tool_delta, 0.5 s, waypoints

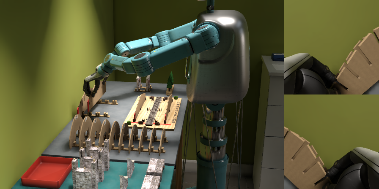R -230 700 2356, -7 100 2, -98 -7 16, 0, tips 15 39 124, 24 54 126, 6 54 125. L -266 707 2155, -7 100 1, 98 8 -17, 0, tips 15 -40 125, 24 -55 125, 6 -55 126. Base. Camera 817, 0 31 95, 100 0 0

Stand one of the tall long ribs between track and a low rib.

R500398461500501500500t501509497i499495498m500495497 L500602461499500500500t501489496i499504498m500505497 B500500500
